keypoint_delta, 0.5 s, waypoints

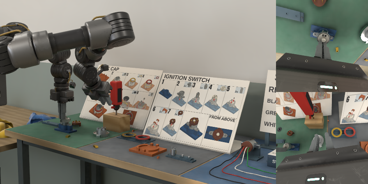R -132 333 1789, 34 69 64, 88 0 -47, 21. L -339 420 1900, -1 100 -1, 77 0 -64, 3. Base. Camera 491, 0 16 99, 100 -1 0

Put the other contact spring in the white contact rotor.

L500501500512499490489499510 B500500500
